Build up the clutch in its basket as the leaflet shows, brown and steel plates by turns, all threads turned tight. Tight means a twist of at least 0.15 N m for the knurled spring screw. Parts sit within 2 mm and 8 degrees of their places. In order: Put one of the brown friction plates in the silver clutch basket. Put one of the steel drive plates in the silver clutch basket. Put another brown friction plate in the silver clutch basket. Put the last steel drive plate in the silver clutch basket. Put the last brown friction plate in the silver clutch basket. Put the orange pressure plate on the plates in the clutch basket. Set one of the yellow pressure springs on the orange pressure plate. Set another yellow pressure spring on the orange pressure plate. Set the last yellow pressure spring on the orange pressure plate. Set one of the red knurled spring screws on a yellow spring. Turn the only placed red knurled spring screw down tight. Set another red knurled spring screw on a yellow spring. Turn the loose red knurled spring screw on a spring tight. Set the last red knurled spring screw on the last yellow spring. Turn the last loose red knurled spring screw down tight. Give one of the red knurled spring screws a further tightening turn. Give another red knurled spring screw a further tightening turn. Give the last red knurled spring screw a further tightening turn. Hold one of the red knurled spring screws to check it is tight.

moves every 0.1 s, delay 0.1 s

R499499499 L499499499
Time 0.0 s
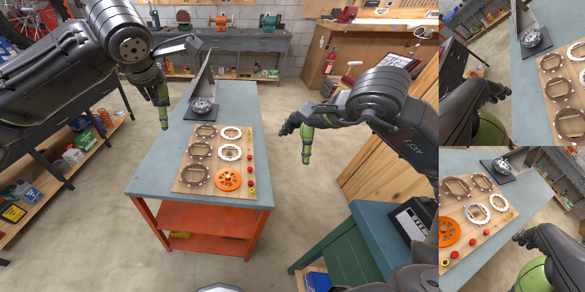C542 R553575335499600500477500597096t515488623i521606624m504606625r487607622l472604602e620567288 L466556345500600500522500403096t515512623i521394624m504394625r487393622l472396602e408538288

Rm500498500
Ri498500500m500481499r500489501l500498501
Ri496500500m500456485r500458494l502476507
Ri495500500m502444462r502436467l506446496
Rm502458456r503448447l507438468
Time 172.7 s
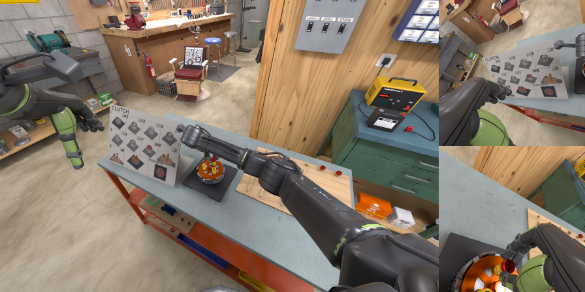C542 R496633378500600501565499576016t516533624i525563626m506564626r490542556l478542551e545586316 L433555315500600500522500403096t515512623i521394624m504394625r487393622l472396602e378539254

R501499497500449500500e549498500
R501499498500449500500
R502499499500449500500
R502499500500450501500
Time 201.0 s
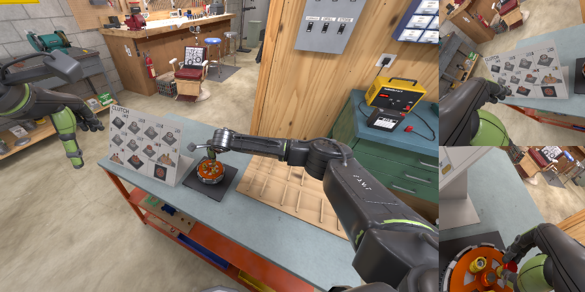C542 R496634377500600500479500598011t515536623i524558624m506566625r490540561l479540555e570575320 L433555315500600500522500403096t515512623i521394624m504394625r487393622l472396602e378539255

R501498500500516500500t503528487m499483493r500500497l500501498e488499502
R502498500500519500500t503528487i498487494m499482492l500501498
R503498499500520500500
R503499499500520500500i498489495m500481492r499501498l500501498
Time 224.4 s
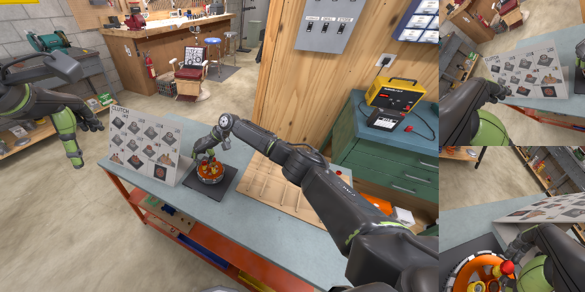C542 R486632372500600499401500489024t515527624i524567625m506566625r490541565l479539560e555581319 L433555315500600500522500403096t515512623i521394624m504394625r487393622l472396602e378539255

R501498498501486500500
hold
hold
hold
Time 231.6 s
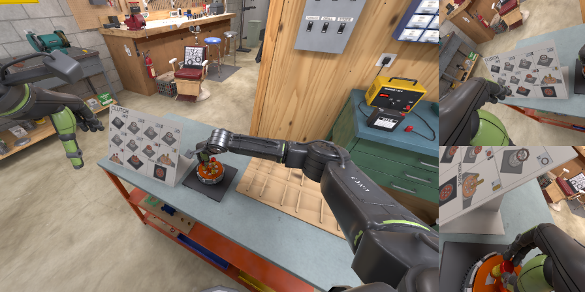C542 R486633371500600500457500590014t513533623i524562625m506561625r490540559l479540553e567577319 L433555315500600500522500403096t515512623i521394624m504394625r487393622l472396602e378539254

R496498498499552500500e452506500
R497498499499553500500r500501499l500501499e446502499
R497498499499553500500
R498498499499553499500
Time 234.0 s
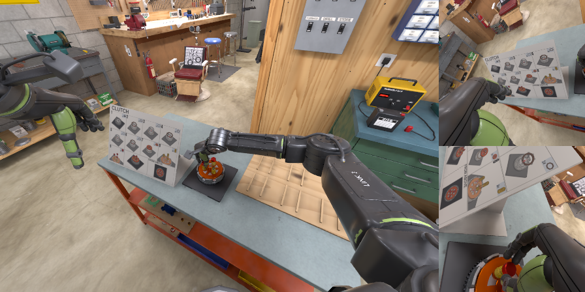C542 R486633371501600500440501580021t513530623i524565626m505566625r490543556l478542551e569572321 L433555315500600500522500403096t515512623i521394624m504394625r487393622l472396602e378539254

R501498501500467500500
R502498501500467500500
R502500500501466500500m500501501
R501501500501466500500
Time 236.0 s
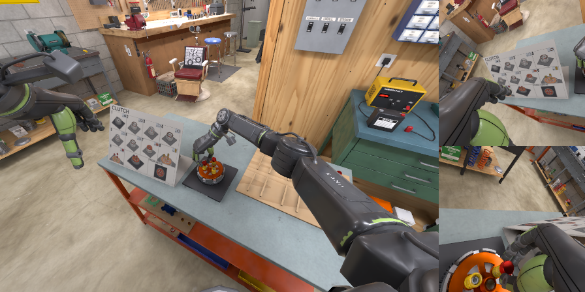C542 R486632372500600499404500472016t514531625i524562626m506562627r490540566l478539559e550574321 L433555315500600500522500403096t515512623i521394624m504394625r487393622l472396602e378539254

R502497499501538501500t503520493i498490496
R501497499501538502500i498489497m500489496r500500497
R500496499500536502500t503518494r500500497l501500498
R499496498500534502500l501501498
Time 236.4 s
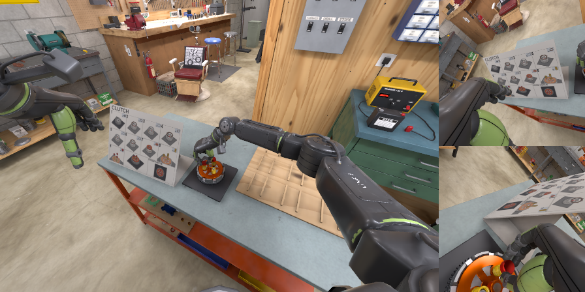C542 R486633371501600500402501521014t514533624i524562625m506561626r490540563l479539556e566573321 L433555315500600500522500403096t515512623i521394624m504394625r487393622l472396602e378539255

R499496497500534501500r500500497l500500498e507499499
R499497497499534501500l500500498e501506498
R498497497499535501500
R498497497500540500500m499489495r500501497l500501498
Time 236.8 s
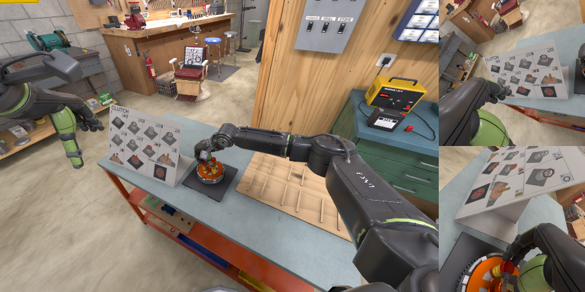C542 R487633371500600500425500566014t514533624i524561626m506561626r490540560l479540554e571572320 L433555315500600500522500403096t515512623i521394624m504394625r487393622l472396602e378539254

R497497496500545500500
R497497497499549501500e467507503
R497498497499551501500
R497498498499552500500t505518494r499501499l500501499
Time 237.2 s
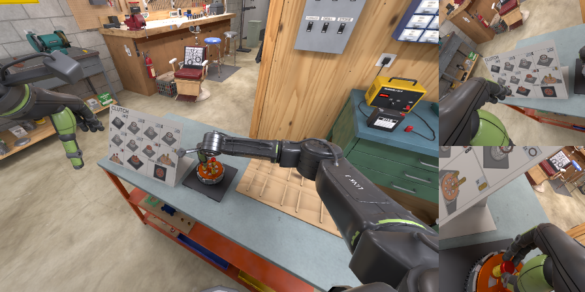C542 R486633371500600500480500598014t513533624i524561626m506561626r490541557l479541552e563576320 L433555315500600500522500403096t515512623i521394624m504394625r487393622l472396602e378539254

R497498498499553500500e445504497
R498498499499553500500
R498498499499552499500r500502499
R499498498498544499500e442491489
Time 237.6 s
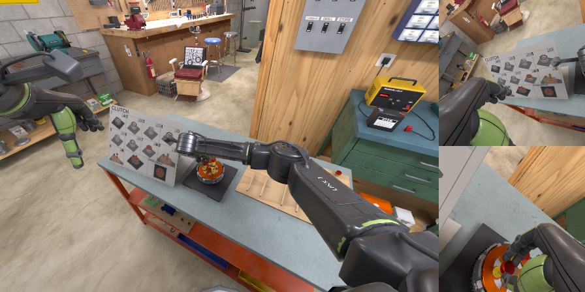C542 R486633372500600501554500584014t513532624i524560626m506561626r490542556l478541551e542578319 L433555315500600500522500403096t515512623i521394624m504394625r487393622l472396602e378539255

R499498498499534500500
R499498498500521500500
Rt506519493
hold
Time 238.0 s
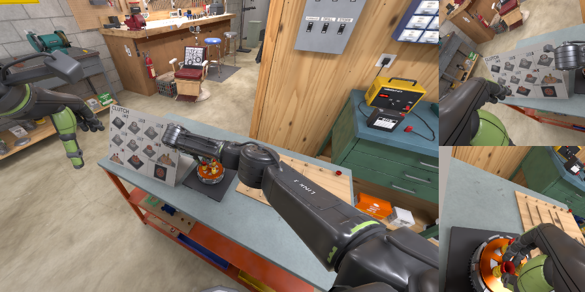C542 R486633372501600501588499547014t513532624i524560626m506561626r490543556l478542551e525575315 L433555315500600500522500403096t515512623i521394624m504394625r487393622l472396602e378539255

R499498498499500501500
Rt505516495i498492497m500491496
R499498498499495501500t502507499i499496499m500496499
R499498498499488500500t500499500i500501500m500501500
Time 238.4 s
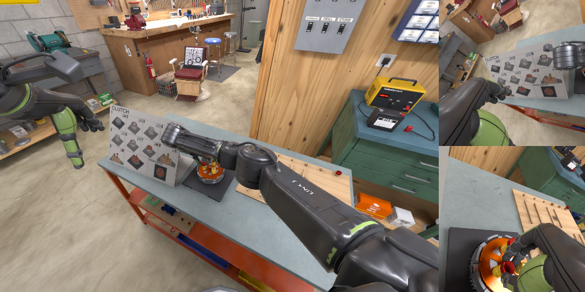C542 R486633372501600501589499546014t513532624i524561626m506561626r490543556l478542551e524575315 L433555315500600500522500403096t515512623i521394624m504394625r487393622l472396602e378539255

R498498498500475501500t500497500i500502500m500503500e529499511
R498498498500460501500t500495500i500504500m500504500
R500499497499451500500t500496500m500502499
R501499496499447500500t500498500
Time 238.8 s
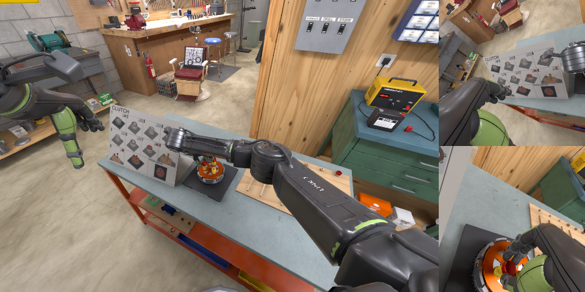C542 R486632372500600501567499574020t513530624i524563626m505566627r490543556l478542551e537575319 L433555315500600500522500403096t515512623i521394624m504394625r487393622l472396602e378539255

R501499496500445500500e554495505
R501499497500444500500e550492502
R502499497500446500500
R502499498500450501500e533490499
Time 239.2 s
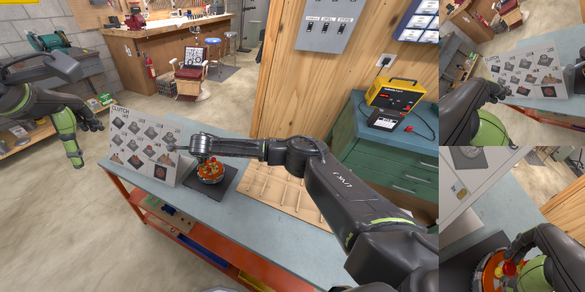C542 R485633371501600500493500600024t513528624i524566626m505567626r490543556l478542551e559573322 L433555315500600500522500403096t515512623i521394624m504394625r487393622l472396602e378539255

R502498499500454501500e522486500
R502498501500460501500
R502498502501465501500
R502499501501467500500i500501500r500499502l500499502
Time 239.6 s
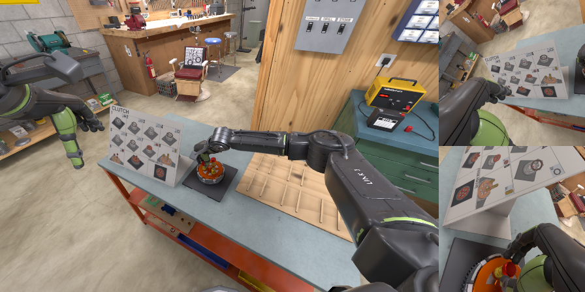C542 R486633371501600500431501573024t513528624i524566626m505567626r490543556l478542551e569569321 L433555315500600500522500403096t515512623i521394624m504394625r487393622l472396602e378539255

R502499501501468500500t501500500m501500500r500498506l501498505
R502500500500468499500r500499504l500499504
R501500500500467499500r500497504
R501499500500467500500t501500500r500498504l500500502
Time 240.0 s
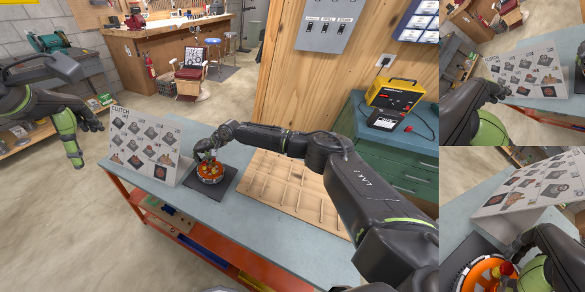C542 R486633372501600500405501533024t514528624i524567626m506567626r490541560l478540555e568571321 L433556315500600500522500403096t515512623i521394624m504394625r487393622l472396602e378539255

R501499499500467500500e467513500
R501500498500467500500
R501501498500468499500r500500502l500500502
R501499498500479500500
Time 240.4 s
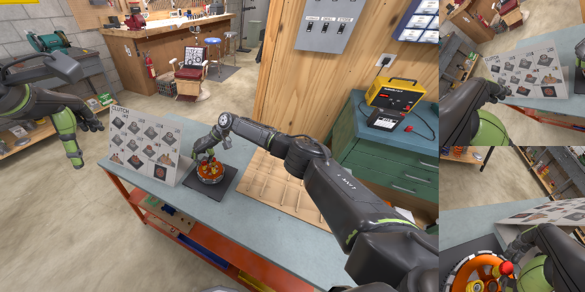C542 R486632372500600500401500484024t515528624i524567626m506567626r490539564l478540557e555575321 L433555315500600500522500403096t515512623i521394624m504394625r487393622l472396602e378539254

R501499498500491500500r500501501
R503499499r500501501l501500501
hold
Rt500503500i500494499m500496499l501499501
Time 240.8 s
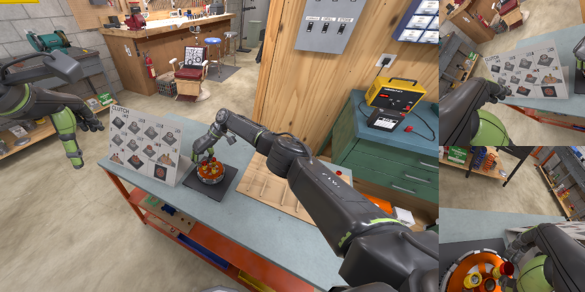C542 R486632372500600499406499465024t515527624i524567626m506567626r490540565l478540558e546574321 L433555315500600500522500403096t515512623i521394624m504394625r487393622l472396602e378539254

R503498499501501500500t500504500i500493499m500494499
R504498500501503500500i500493500m500494500
R504499500500506500500t500504500i499500500m500498500
R503499500500510500500t500504500m500501499
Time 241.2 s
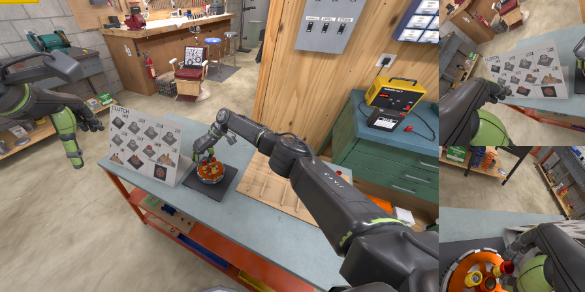C542 R486632372500600500406500467018t515530624i524563626m506563626r490540566l479539559e548574321 L433555315500600500522500403096t515512623i521394624m504394625r487393622l472396602e378539254

R503499500500521500500t500502500i499496499m500497499
R502498500501534500500t501508497i499490497m500493497r500500498l500500498
R501498499501539501500t502515494i498486496m499489496r500500497
R501498499500538501500t502518494i498486496m499489496l501500497
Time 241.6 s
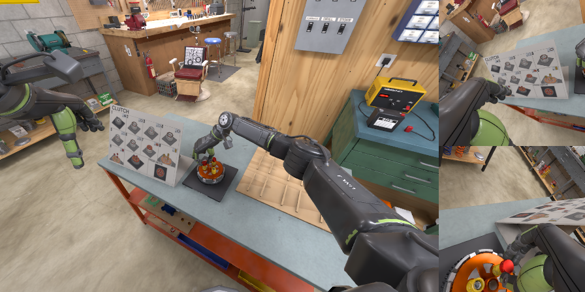C542 R487632372501600500400501496016t515532624i524563626m507563625r490540566l479539559e560576321 L433555315500600500522500403096t515512623i521394624m504394625r487393622l472396602e378539255

R500497498500537502500t502517494r500500497
R500496498500536502500r500500497l501501497
R500497498500535501500t503518494
R499497497500534500500r500500497l500500498
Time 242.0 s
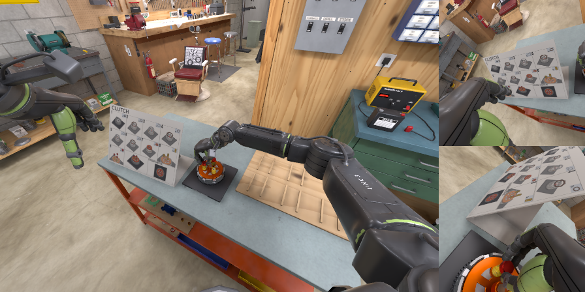C542 R487633371500600500413500550014t514533624i525561626m506561625r490540562l479539556e570574320 L433555315500600500522500403096t515512623i521394624m504394625r487393622l472396602e378539254

R499497497500536500500t504518494l500500498
R499497497499541501500r500501497l500500498
R498498497499545501500
R497498497499549500500e465507502
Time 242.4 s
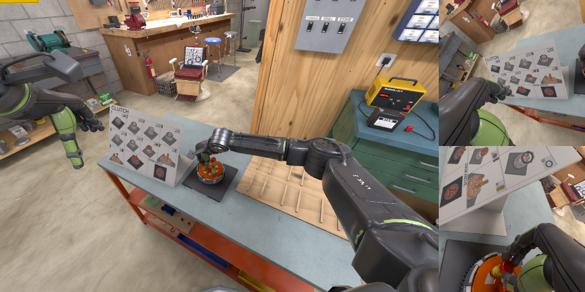C542 R487633371500600500452500588014t513533624i525561626m506562625r490540559l479540553e568575320 L433555315500600500522500403096t515512623i521394624m504394625r487393622l472396602e378539254

R497498497499551500500t505518494r499501498l500501499
R497498498499552500500
R498499498499553499500e444505495
R498499499499553499500
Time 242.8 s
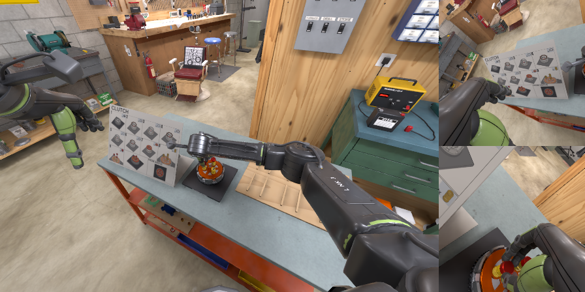C542 R486633372499600500523500597013t513532624i525560626m506561625r490541557l479541552e552579320 L433555315500600500522500403096t515512623i521394624m504394625r487393622l472396602e378539254

R498499499499550499500r500502499l500501499e439495489
R498499498499541500500e446488490
R499499498499531500500e457484490
R499499498499517500500
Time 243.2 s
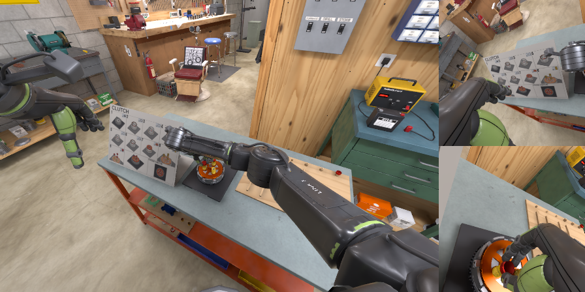C542 R486633372500600500581499558013t513532624i524560626m506561625r490543556l478542551e530577317 L433555315500600500522500403096t515512623i521394624m504394625r487393622l472396602e378539255

hold
Rt507518494
hold
R499499498500498500500t505513496i498492497m500494497
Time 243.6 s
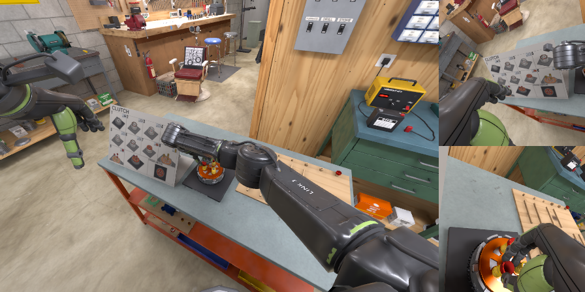C542 R486633372501600500589499545013t513532624i524560626m506561625r490543556l478542551e524575315 L433555315500600500522500403096t515512623i521394624m504394625r487393622l472396602e378539255

R498499498500493500500t501504499i499498499m500498499
R498498498499485501500t499499500i500501500m500501500
R498498499499470501500t499496500i500503500m500503500
R499498498500457501500t500495500i500503500m500504500e548500514
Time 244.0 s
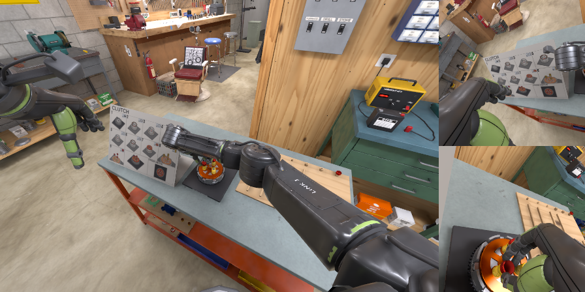C542 R486633372501600501584499554016t513532624i524562626m506563626r490543556l478542551e528575316 L433555315500600500522500403096t515512623i521394624m504394625r487393622l472396602e378539255

R500499497500449500500t500496500
R501499496500446500500t500499500
R501499496500444500500e552492505
R501499497500444500500
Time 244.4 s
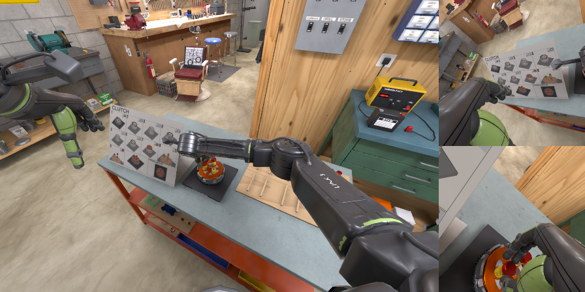C542 R486633372501600501528499596024t513527624i524565626m506567626r490543556l478542551e550575321 L433555315500600500522500403096t515512623i521394624m504394625r487393622l472396602e378539255

R502498498500447500500
R502499499500451501500e530489499
R502499500500456501500
R502498501500462501500i500502500m500499500r500499501l500499501
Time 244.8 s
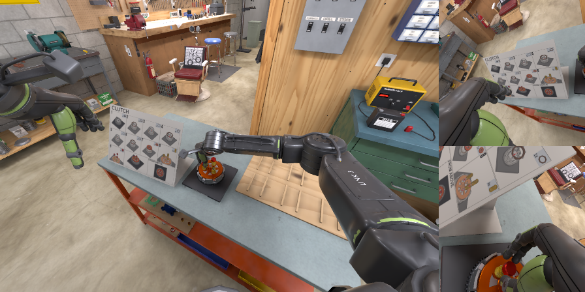C542 R485633371501600500452501588023t513528624i524565626m506567626r490543556l478542551e567570321 L433555315500600500522500403096t515512623i521394624m504394625r487393622l472396602e378539255

R502498501501467500500t501500500r500499502
R502499501501469500500i500501499r500498506l501498505
R502499501500468500500t502499500i499500499r500499504l501499504
R502500501500467500500r500497504l501498504
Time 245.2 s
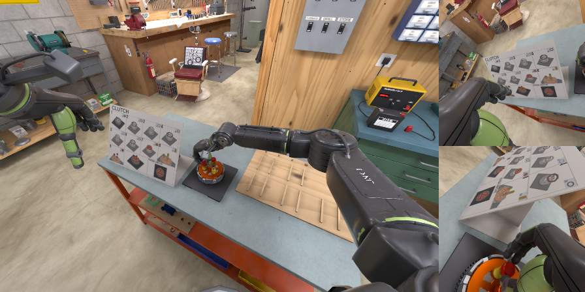C542 R486633371500600500415500552024t514528624i524567626m506566626r490542558l478540552e570569321 L433555315500600500522500403096t515512623i521394624m504394625r487393622l472396602e378539255

R501499500500467500500r500498503l501498503
R501500499500467499500r500499503l501499503
R501499499501467500500r500500502e465512500
R501500499500468500500r500500502
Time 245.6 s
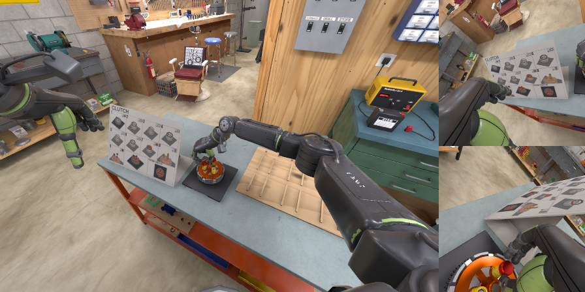C542 R486632372500600500400500506024t515527624i523566625m506566626r490539563l479538557e562573321 L433555315500600500522500403096t515512623i521394624m504394625r487393622l472396602e378539255

R502501498500470499500r500500502l500501501
R501499498500481500500
R501499498500493500500r500501501
Rl500500501
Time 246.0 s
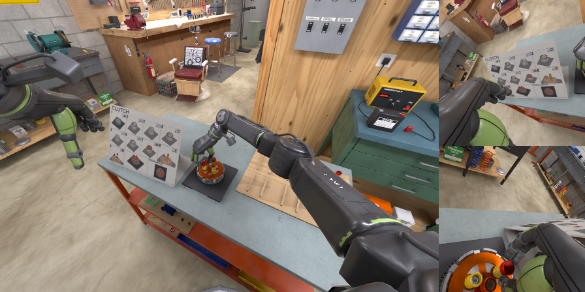C542 R486633372499600499406499466024t515527624i523566625m506566626r490539565l479539559e546574321 L433556315500600500522500403096t515512623i521394624m504394625r487393622l472396602e378539254

hold
R502498499
hold
hold
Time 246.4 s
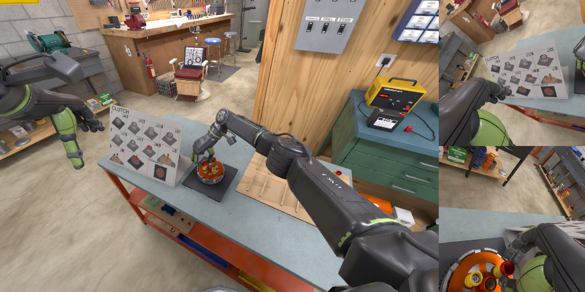C542 R486633372500600499406499465024t515527624i523566625m506566626r490540566l479539560e545574321 L433556315500600500522500403096t515512623i521394624m504394625r487393622l472396602e378539254

R501498498
hold
hold
hold
R503499499501501500500t500504500i500496500m500494499
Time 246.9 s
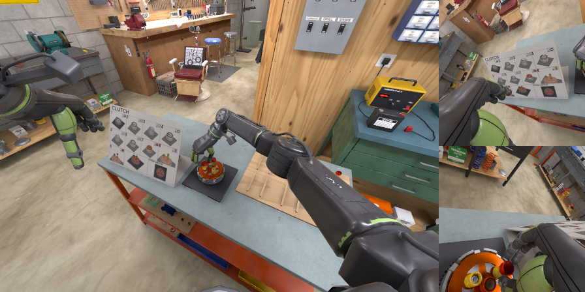C542 R486632372500600500406500465024t515527624i523566625m506566626r490540566l479539560e546574321 L433556315500600500522500403096t515512623i521394624m504394625r487393622l472396602e378539254

R504499500501503500500
R503499499500506500500i500496500m500495500
R502498499500512500500t500503500i500501500m501500500
R503498500500524500500t500500501i500501500
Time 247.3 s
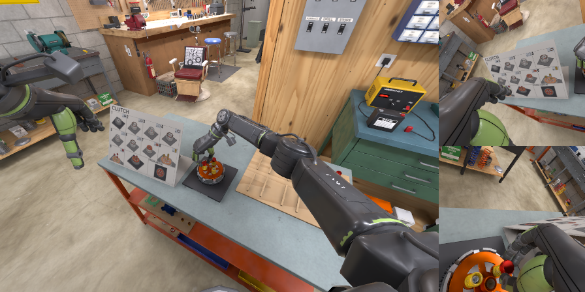C542 R486632372500600500404500472018t515530624i524563625m506562626r490540566l479539560e549575321 L433556315500600500522500403096t515512623i521394624m504394625r487393622l472396602e378539254

R502498499501535501500t501505499i500496499m500496498r500500499l500500499
R501498498501539501500t501512496i499491498m499491497r500500497l500500497
R500498498500538501500t502518494i498489497m499489496l501500497e528492499
R499497498500536502500t502517494r500500497
